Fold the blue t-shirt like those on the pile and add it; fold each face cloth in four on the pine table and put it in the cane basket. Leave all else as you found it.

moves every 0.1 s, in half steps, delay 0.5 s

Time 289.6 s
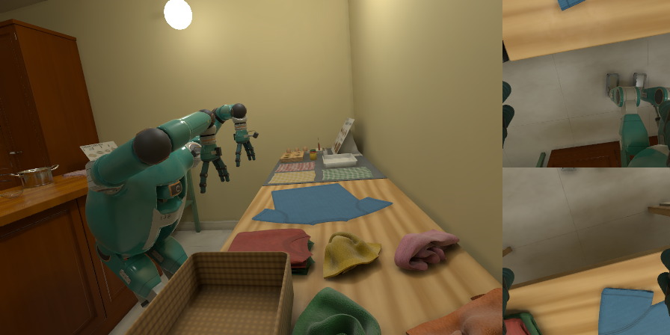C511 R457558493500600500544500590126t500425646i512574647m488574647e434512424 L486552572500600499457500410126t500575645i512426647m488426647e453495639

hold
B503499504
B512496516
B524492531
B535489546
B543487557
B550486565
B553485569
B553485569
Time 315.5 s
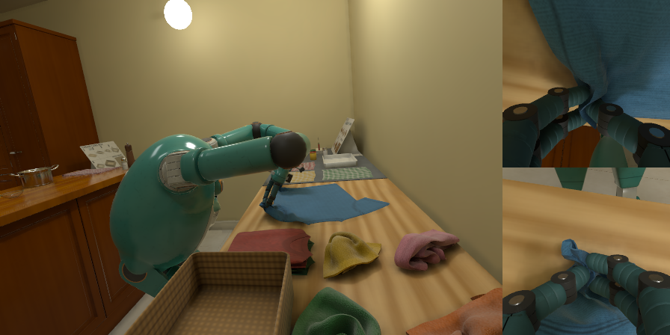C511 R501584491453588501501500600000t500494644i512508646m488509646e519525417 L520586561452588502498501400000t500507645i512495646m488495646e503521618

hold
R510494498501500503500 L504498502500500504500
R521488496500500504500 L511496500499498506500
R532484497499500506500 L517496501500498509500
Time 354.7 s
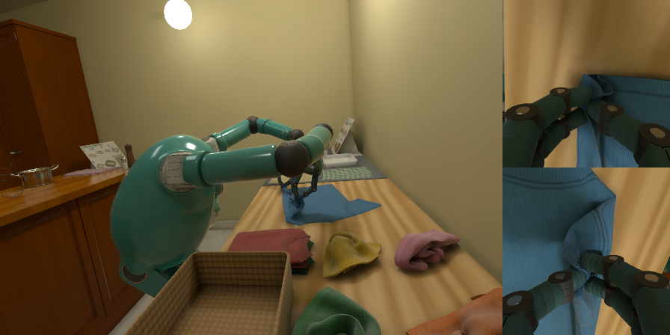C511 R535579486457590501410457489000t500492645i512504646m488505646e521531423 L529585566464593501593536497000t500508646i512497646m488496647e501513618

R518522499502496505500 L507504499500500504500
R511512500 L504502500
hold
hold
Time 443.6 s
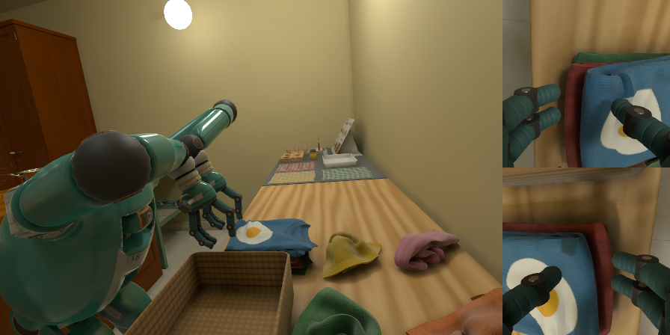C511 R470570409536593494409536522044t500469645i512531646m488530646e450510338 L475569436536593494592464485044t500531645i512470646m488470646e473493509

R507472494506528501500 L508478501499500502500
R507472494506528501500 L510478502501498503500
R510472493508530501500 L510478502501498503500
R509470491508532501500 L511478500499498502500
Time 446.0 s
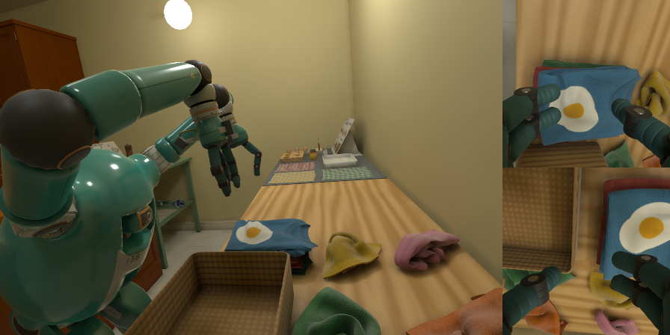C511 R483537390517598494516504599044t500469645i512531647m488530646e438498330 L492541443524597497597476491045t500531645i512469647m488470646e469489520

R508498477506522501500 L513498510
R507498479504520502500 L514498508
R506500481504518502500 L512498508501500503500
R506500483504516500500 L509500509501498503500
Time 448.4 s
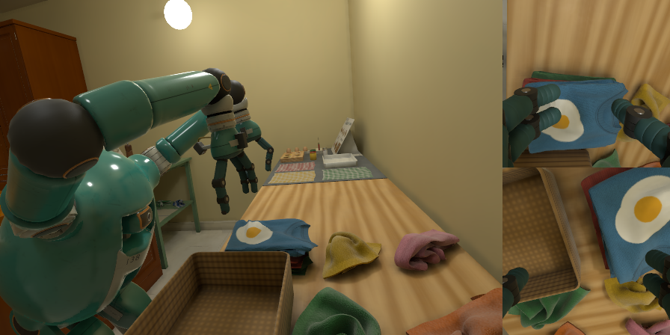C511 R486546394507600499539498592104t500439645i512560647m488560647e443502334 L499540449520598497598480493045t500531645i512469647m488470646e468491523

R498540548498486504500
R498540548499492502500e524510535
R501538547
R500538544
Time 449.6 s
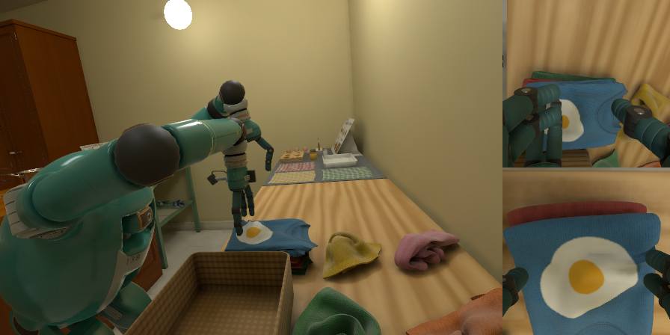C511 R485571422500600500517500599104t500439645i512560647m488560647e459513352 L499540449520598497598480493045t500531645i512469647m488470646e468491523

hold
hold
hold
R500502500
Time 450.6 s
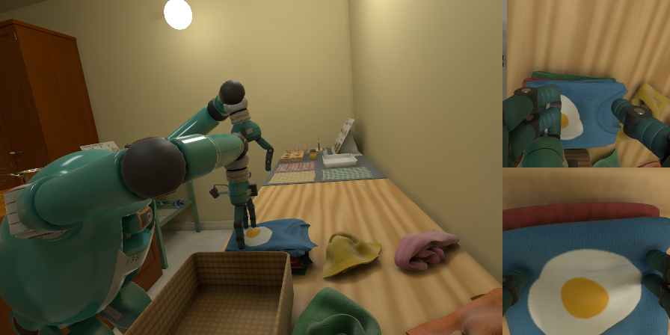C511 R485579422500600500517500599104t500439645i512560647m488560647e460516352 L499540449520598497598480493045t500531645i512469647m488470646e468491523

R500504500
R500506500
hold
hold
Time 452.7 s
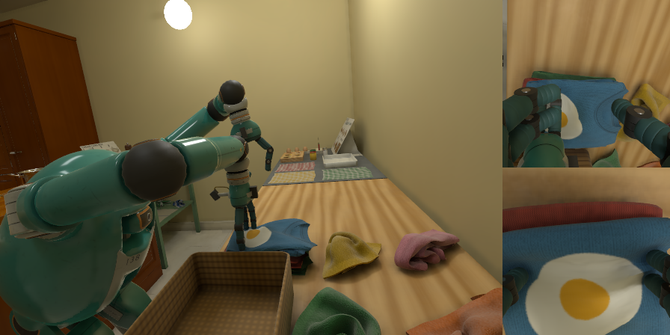C511 R485580422500600500517500599105t500438646i512561647m488561647e460517352 L499540449520598497598480493045t500531645i512469647m488470646e468491523

R503448493t500508501i500495501m500495501
R505446489498494499500t500498500i500499500m500501500
R507448485497486497500i500501499
R509450475498480495500
R513450466496478494500e481476478
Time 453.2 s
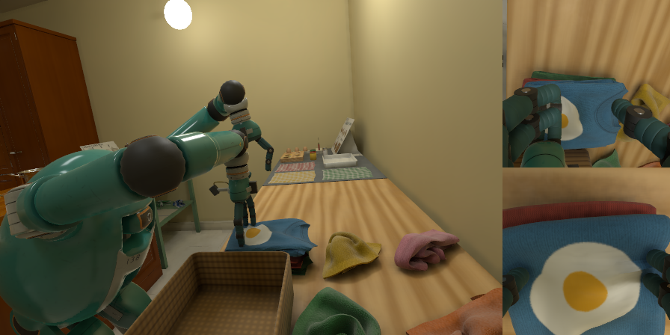C511 R485572421500600500516500599101t500442646i512560647m488559647e459514352 L499540449520598497598480493045t500531645i512469647m488470646e468491523

R519454454496478494500e478476475
R522458446497476492500
R525462439497476492500
R528468433498478495500
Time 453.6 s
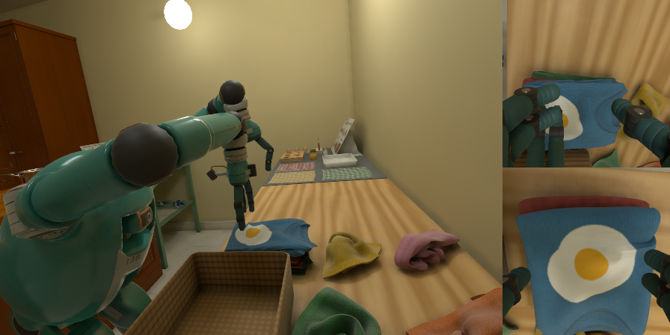C511 R487562418502600499507501600103t500439646i512560647m488560647e457510350 L499540449520598497598480493045t500531645i512469647m488470646e468491523

R528476433498482495500
R527482435498482495500
R524488441498484495500
R519492452497488497500e480498476
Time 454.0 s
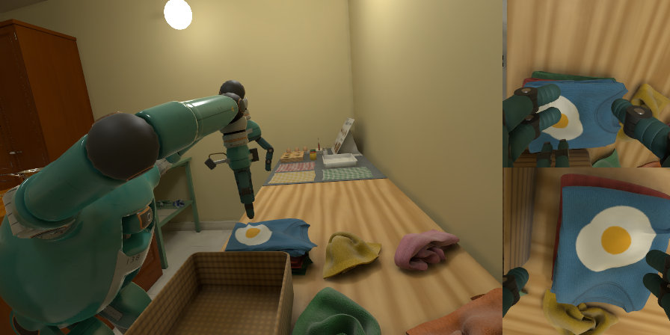C511 R492553406508600498489503599104t500439646i512560647m488560647e452506343 L499540449520598497598480493045t500531645i512469647m488470646e468491523

R512496473
R504498491499498497500
hold
R500500500500500500500
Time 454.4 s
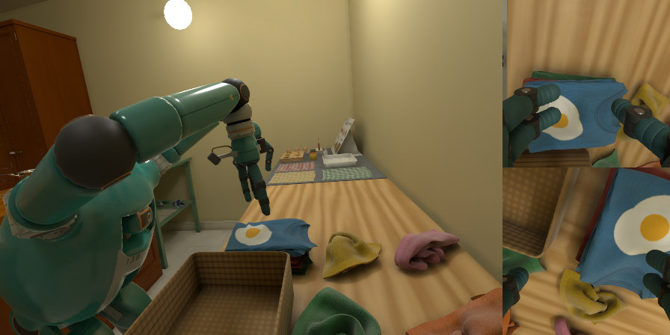C511 R498548392512599498476505597104t500439646i512560647m488560647e447507335 L499540449520598497598480493045t500531645i512469647m488470646e468491523

hold
B501500500
B508499498
B521498494
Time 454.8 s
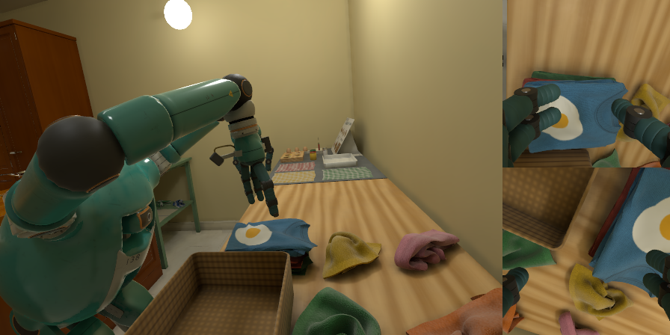C511 R499548388514599498473506596104t500439646i512560647m488560647e445506334 L499540449520598497598480493045t500531645i512469647m488470646e468491523

B536497490
B548495487
B555494485
B557494485
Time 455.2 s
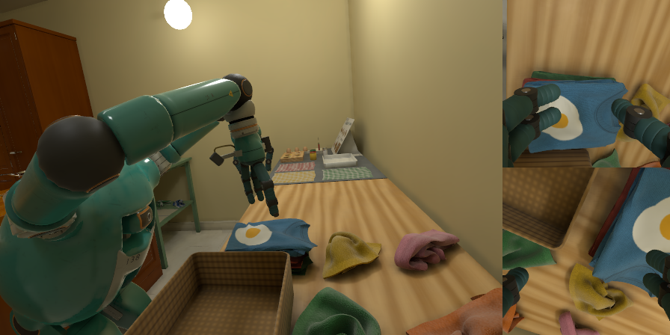C511 R500548388514599497473506596104t500439646i512560647m488560647e446506333 L500540449520598497598480493045t500531645i512469647m488470646e470491522

R500500500 B554495486
B546496487
B534496490
B519498494
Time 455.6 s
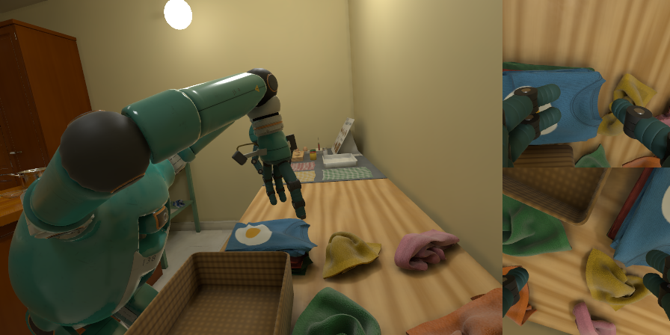C511 R517548378513599497477506597104t500439646i512560647m488560647e461506325 L519540439520598497597480489045t500531645i512469647m488470646e491491513

hold
hold
hold
hold
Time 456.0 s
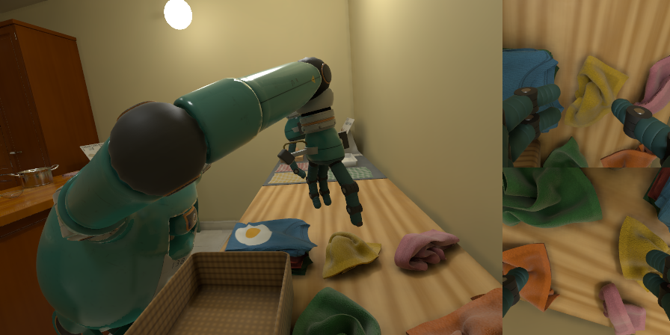C511 R536548367513599497481506598104t500439646i512560647m488560647e477506317 L540540427519598496597480485045t500531645i512469647m488470646e514491503

hold
hold
hold
R502502505500502500500t500504500i500497500m500499500 L508506501501504503500t500498500i500503500m500502500
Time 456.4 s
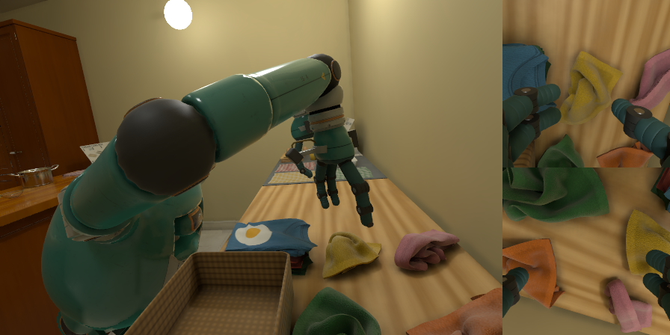C511 R535548366513599496481506598104t500439646i512560647m488560647e477506316 L540540427520598496597480485045t500531645i512469647m488470646e516491502

R506504511501506503500t500512500i500489500m500490500 L520512500501508503500t500495500i500505500m500504500
R509508515501508503500t500513500i500488500m500489500 L526516501503510503500i500505500m500504500
R508508517501510503500t500509500i500488500m500489500 L528516502502512505500t500499500i500501500m500501500
R507508519502510505500t500504500i500488500m500489500 L529518500502514505500t500493498i500506498m500506499
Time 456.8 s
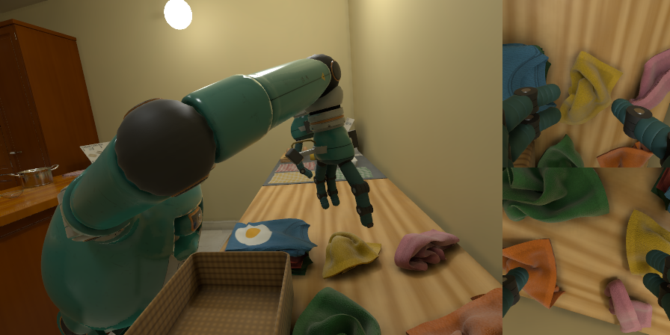C511 R536548366513599496481506598104t500439646i512560647m488560647e478506316 L540540427520598496597480485045t500531645i512469647m488470646e516491502

R507510519502510505500t500503500i500488500m500489500 L529520498502516505500t500499500i500501500m500502500
R508514521503512503500t500504500i500488500m500489500 L532524497504516506500t500495499i500504499m500504499
R508516521503514503500t500507500i500488500m500488500 L533526495504516506500t500502501i500499501m500499501
R505516522502514505500t500508500i500488500m500488500 L530528492504518506500
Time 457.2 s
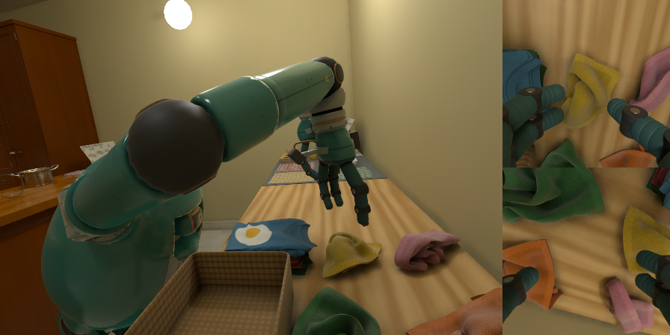C511 R537549369511599496487505599081t500451646i512549647m488550647e480507319 L546543427516599496596483477037t500527645i512474647m488473646e518494501

R505518522502514505500t500509500i500490500m500488500 L530528492503520508500m500499501
R505520522502514505500t500511500i500495500m500494500 L528530491503520508500
R504520521502514505500t500512500i500497500m500495500 L526532490503518508500
R502522521504514506500t500503499i500497499m500496499 L525532489504518506500
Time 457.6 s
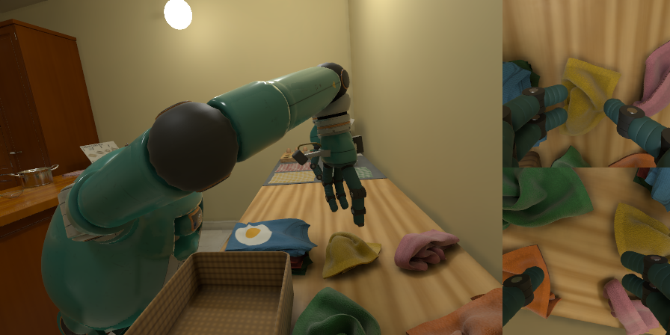C511 R539553374507600497497503600061t500456646i512533647m488535647e484508323 L553549426510599497593489464031t500524645i512476646m488476646e521498498

R502522521504514506500t500512497i500489498m500488497 L523530488504518506500
R501522518501510503500t500503499i500499500m500498499 L521532487502514505500
R499524517500506500500t500513497i500493498m500492498 L519532487501508503500
R494526517t500500501i500505501m500505501e505506504 L514532484
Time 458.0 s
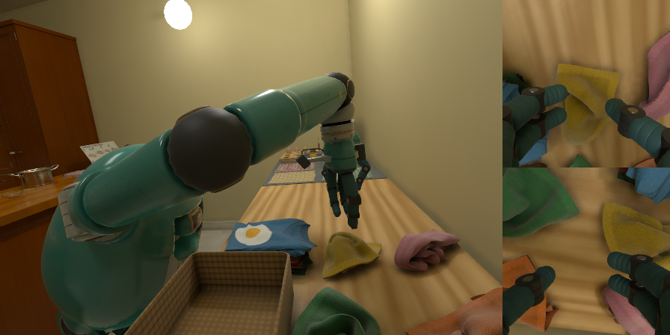C511 R540556379503600498506502600042t500467646i512526647m488527647e487510326 L559555424504600498587496452034t500526645i512475647m488475647e524503493

R493526516e503502503 L509530480
R490524517 L507530479
R491524516 L505528480
R490524513 L503526479
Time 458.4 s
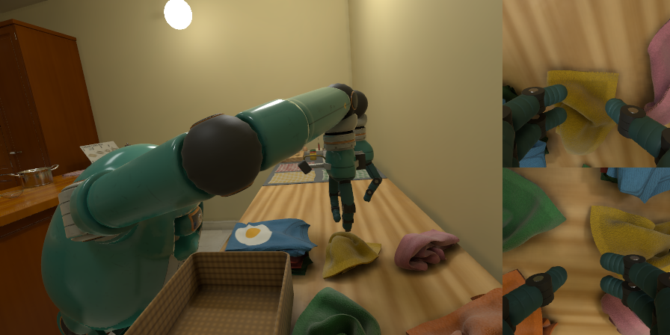C511 R540561383500600499514500599028t500475644i512521646m488520645e489512329 L563562422500600500582500443034t500526645i512475647m488475647e526508487

R490522513 L503522479
R491520511 L499522482
R491518509 L498518486
L500510491
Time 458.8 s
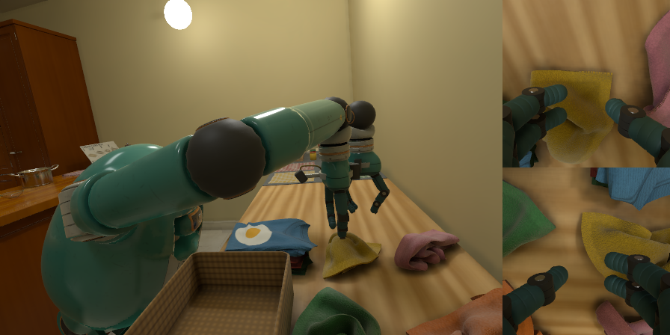C511 R538567386500600500514500599033t500475645i512525646m488524646e490513329 L565568417500600500582500443034t500526645i512475647m488475647e528511482

hold
R500500500
hold
R500502500 L500500500
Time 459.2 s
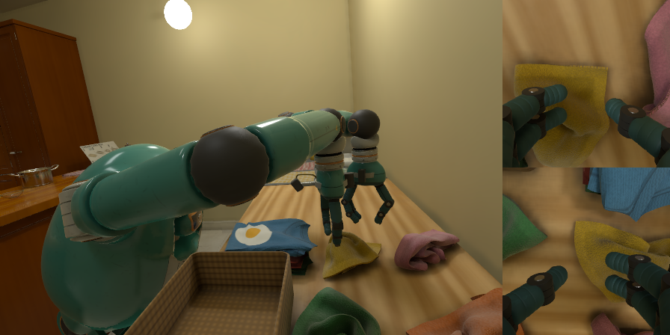C511 R536571389500600500515500599033t500474645i512525646m488525646e491515329 L565573413500600500582500443034t500526645i512475647m488475647e528514478

R499510497502500501500 L503506497
R498518495504500500500 L504514495501500503500
R497526492507500499500 L505520494
R497534492509500500500 L506526492503502503500
R498538495509498500500 L507530494502502505500
R498538495509498500500 L504532495502500505500
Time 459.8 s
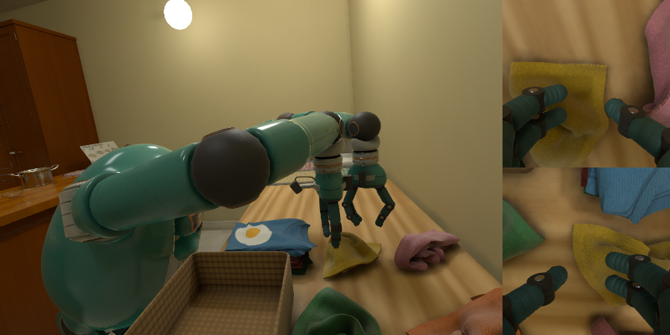C511 R535572389500600500514500599033t500474645i512525646m488525646e491516329 L565574413500600500582500443034t500526645i512475647m488475647e528514478

R499538497 L501534498
R500536500 L500534500e503512497
R499530502 L500528500e502506496
R500522500 L500524500
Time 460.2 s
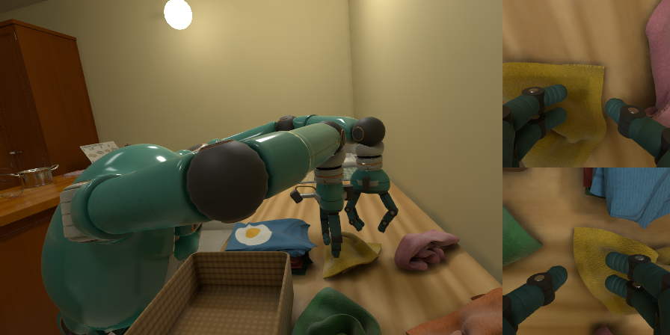C511 R534579388500600505514495599033t500474645i512525646m488525646e489521325 L566579411498600502581503442034t500526645i512475647m488475647e529518474

R500514500 L498514499
hold
L500500500
hold
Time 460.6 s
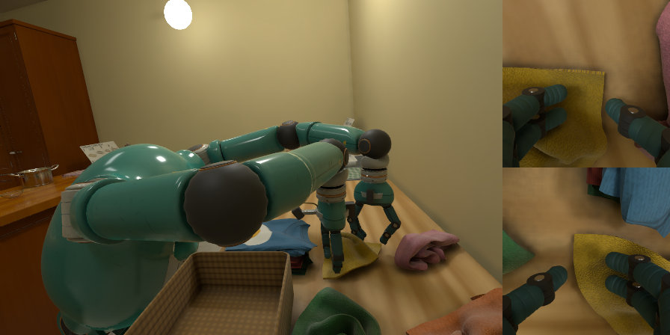C511 R534587387501600509513491599033t500474645i512525646m488525646e489525323 L567586411496600502582505442034t500526645i512475647m488475647e529521473

hold
R501502498m500501501 L500502500
R500504500 L500504500
R500504500 L500506500
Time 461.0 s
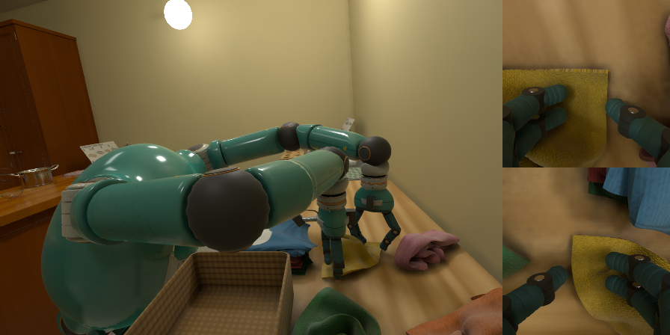C511 R534589388501600509513491599033t500474645i512525646m488525646e489526323 L567588411496600502582505442034t500526645i512475647m488475647e529522473

R500504500 L500506500
R500504500 L500506500
R500504500 L500506500
R500504500 L500506500
R500504500 L500506500
R500504500
